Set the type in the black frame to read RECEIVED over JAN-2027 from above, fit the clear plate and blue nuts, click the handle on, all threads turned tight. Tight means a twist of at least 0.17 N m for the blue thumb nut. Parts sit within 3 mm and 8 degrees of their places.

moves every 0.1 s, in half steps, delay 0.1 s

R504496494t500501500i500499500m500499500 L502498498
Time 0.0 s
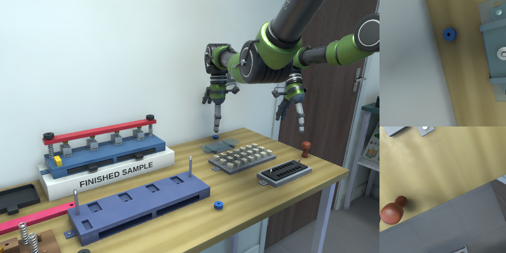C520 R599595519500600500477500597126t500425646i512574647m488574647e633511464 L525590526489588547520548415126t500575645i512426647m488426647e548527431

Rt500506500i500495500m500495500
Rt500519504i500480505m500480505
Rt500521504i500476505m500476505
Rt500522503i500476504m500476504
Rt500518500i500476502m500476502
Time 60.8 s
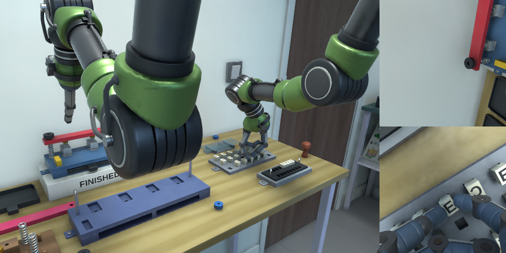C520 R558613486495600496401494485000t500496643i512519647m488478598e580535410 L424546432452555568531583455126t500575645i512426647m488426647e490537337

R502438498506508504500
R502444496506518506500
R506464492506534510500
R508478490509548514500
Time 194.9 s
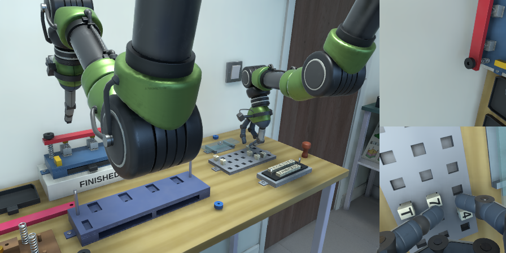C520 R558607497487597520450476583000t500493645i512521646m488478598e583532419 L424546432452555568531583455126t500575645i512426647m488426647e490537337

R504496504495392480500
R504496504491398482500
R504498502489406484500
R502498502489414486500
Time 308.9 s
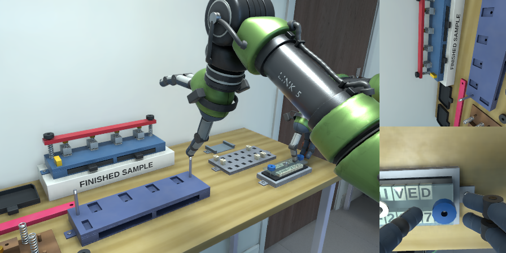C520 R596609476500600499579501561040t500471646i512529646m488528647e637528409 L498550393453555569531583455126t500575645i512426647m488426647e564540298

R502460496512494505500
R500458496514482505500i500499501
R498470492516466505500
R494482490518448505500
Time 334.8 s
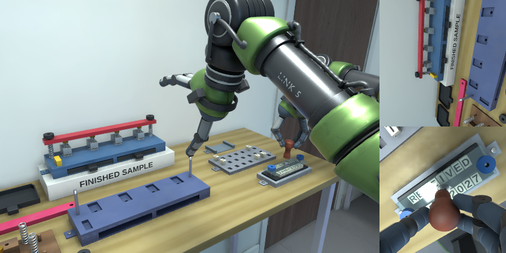C520 R581594467500600500600500509021t500481644i512519646m488519647e638536391 L498550394453555569531583455126t500575645i512426647m488426647e564540298

hold
R502506498500500496500
R502514500502500492500
R500518500
R500518500
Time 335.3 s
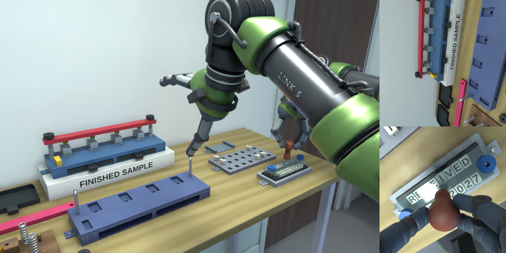C520 R581595467502600500600498509021t500481644i512519646m488519647e638536392 L498550393453555569531583455126t500575645i512426647m488426647e564540298

R502514498
R502510498
R502508498
R502506498
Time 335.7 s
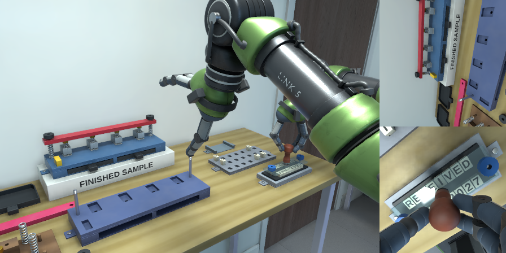C520 R581598467503600500600497509021t500481644i512519646m488519647e637535392 L498550394453555569531583455126t500575645i512426647m488426647e564540298

R502506498
hold
R502504498
hold
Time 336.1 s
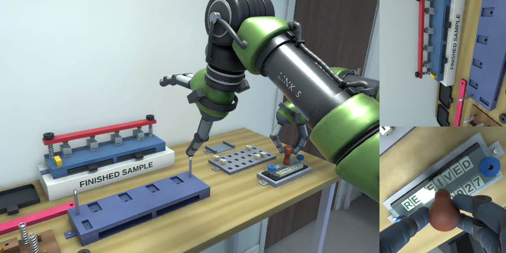C520 R581599467503600500600497509021t500481644i512519646m488519647e637535392 L498550393453555569531583455126t500575645i512426647m488426647e564540298

hold
R500498498
hold
Rt500518493i500484493m500483493
Rt500526488i500477490m500476490
R502500498t500528486i500476489m500475488
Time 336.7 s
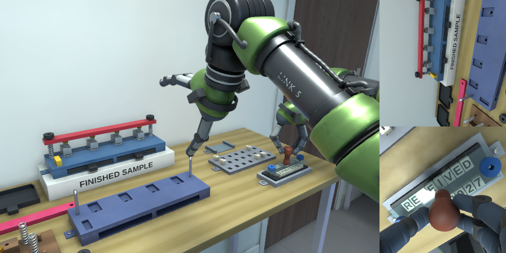C520 R581599467503600500600497509021t500480644i512519646m488519647e637535392 L498550393453555569531583455126t500575645i512426647m488426647e564540298

R502502498
R502506498
R502510498
R502516498
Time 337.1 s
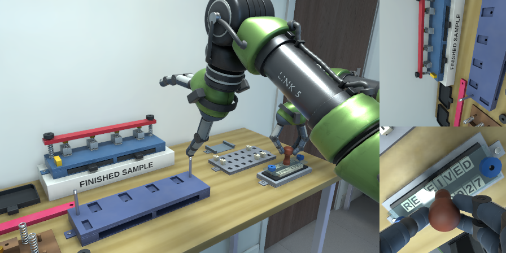C520 R581600467503600500600497509020t500481644i512518646m488518646e637535392 L498550393453555569531583455126t500575645i512426647m488426647e564540298

R502522498
R502526498
R502530498t500529485i500477490m500476490
R502532498
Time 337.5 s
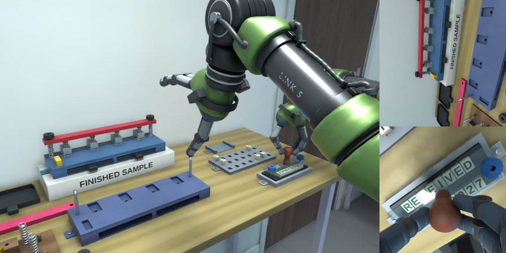C520 R581600467503600501600497509020t500482643i512519646m488519646e637535392 L498549393453555569531584455126t500575645i512426647m488426647e564540298

R504534498498500498500
R504534498
R504530498
R504522498t500526487
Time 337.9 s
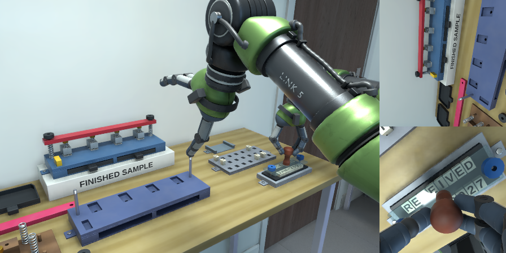C520 R581600467504600501600496508020t500483643i512520645m488520646e637535393 L498549393452555569531584455126t500575645i512426647m488426647e564540298

R504514498
R504506498
R504500498
R504496498
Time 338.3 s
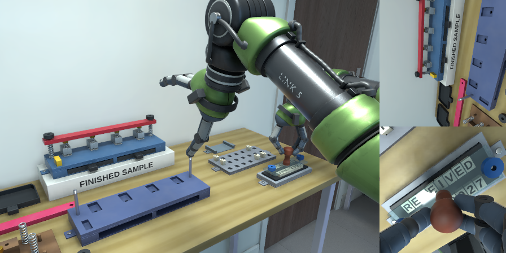C520 R581600467504600500600496509020t500483643i512520645m488520646e637535393 L498550393453555569531584455126t500575645i512426647m488426647e564540298

R504492498
R504490498
hold
hold
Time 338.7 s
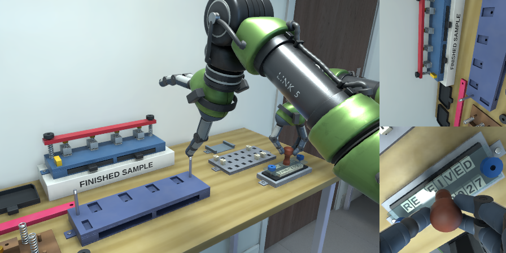C520 R581600467504600500600496509020t500482643i512519646m488520646e637535392 L498550394453555569531583455126t500575645i512426647m488426647e564540298

hold
hold
hold
R500498498
R500500498
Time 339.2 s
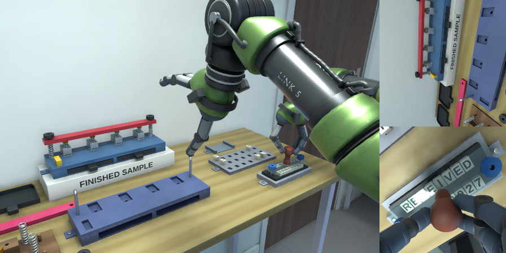C520 R581599467504600500600496509020t500482643i512520646m488520646e637535392 L498549394453555569531583455126t500575645i512426647m488426647e564540298

R502502498
R502502498
hold
hold
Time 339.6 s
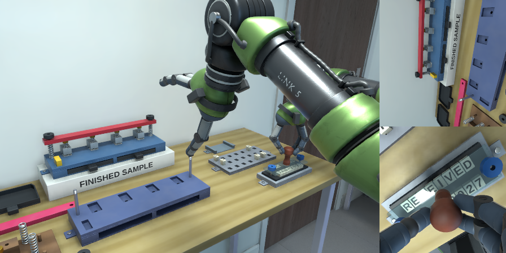C520 R581600467504600500600496509020t500482643i512519646m488520646e637535392 L498549393453555569531583455126t500575645i512426647m488426647e564540298

hold
Rt500521491i500481494m500480493
Rt500507497i500493498m500493498
Rt500499500i500501500m500501500
Rt500498500i500502500m500502500
Rt500498500i500504500m500504500
Rt500497500i500504500m500504500
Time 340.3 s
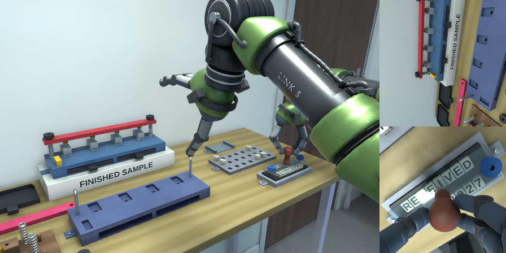C520 R581600467504600500600496509024t500479644i512521646m488521646e637535392 L498550393453555569531583455126t500575645i512426647m488426647e564540298

Rt500488501i500512500m500512500
Rt500485501i500510500m500510500
Rt500490501
Rt500496501
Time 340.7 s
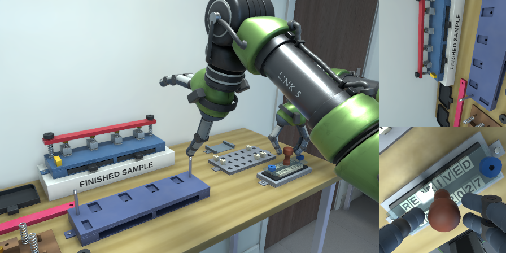C520 R581600467504600500600496509043t500470644i512530646m488530647e637535392 L498550394453555569531583455126t500575645i512426647m488426647e564540298

hold
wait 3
R500496498
R500488498
R500478498
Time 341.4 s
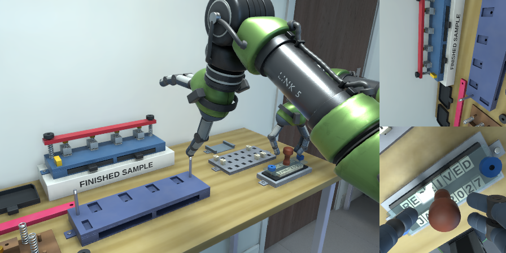C520 R581600467504600500600496509050t500466645i512533646m488533647e637535392 L498550394453555569531583455126t500575645i512426647m488426647e564540298

R502464498
R502452498
R502438498
R502430498
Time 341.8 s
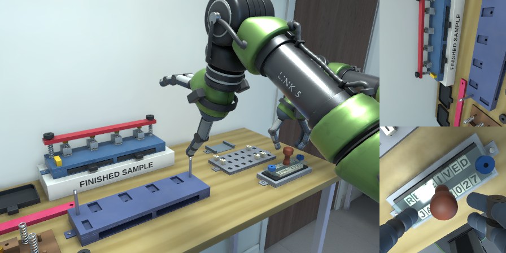C520 R581594467504600500600496509050t500466645i512533646m488533647e637535392 L498550394453555569531583455126t500575645i512426647m488426647e564540298

R500430500
R500438498
R500450498
R502464498
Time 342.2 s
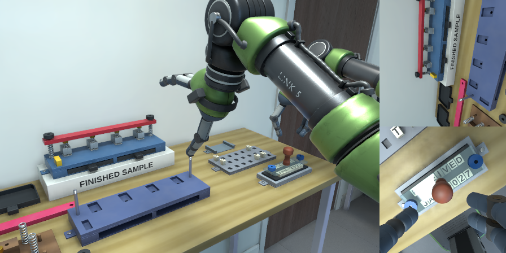C520 R581583467504600500600496509050t500466645i512533646m488533647e637535392 L498550393453555569531583455126t500575645i512426647m488426647e564540298

R502478498
hold
hold
hold
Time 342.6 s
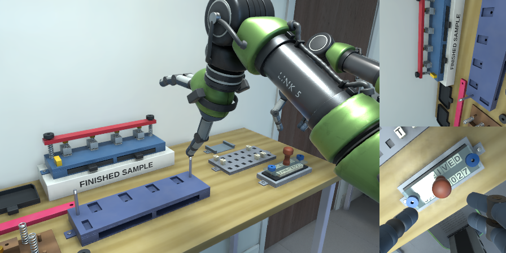C520 R581580467504600500600496509050t500466645i512533646m488533647e637535392 L498550393453555569531583455126t500575645i512426647m488426647e564540298

hold
hold
hold
hold
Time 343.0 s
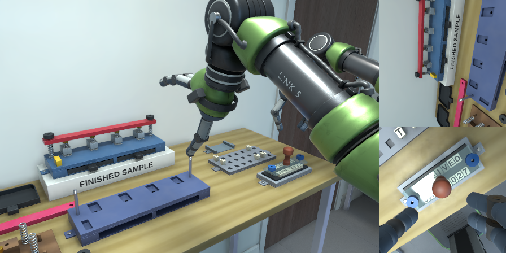C520 R581580467504600500600496509050t500466645i512533646m488533647e637535393 L498550394453555569531583455126t500575645i512426647m488426647e564540298

hold
hold
hold
hold
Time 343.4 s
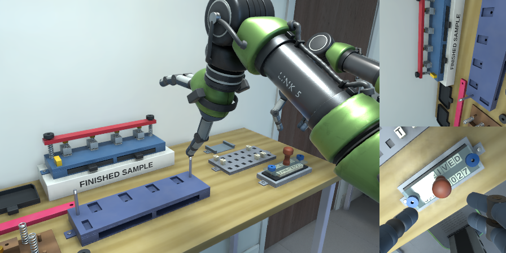C520 R581580467504600500600496509050t500466645i512533646m488533647e637535393 L498550393453555569531583455126t500575645i512426647m488426647e564540298

done
